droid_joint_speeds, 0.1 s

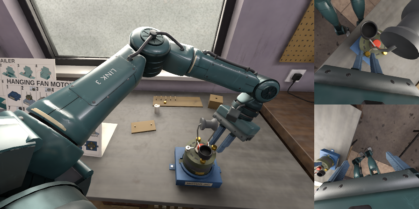R joints 108 65 -84 122 -71 105 -98, 351 -262 284, 1 0 -100, -37 -93 0, 110. L joints 104 5 -116 73 123 -92 29, 438 40 147, -35 20 -92, 50 87 0, 21. Torso joints 435. Base. Camera 102 48 526, 66 44 -61, 55 -83 0

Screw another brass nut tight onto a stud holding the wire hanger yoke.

[0.00, 0.00, 0.00, 0.00, 0.00, 0.00, 0.00, 0.00, -0.03, 0.44, 0.04, 0.22, 0.30, 0.45, 1.43, 0.81, 0.000, 0.000, 0.000, 0.00]
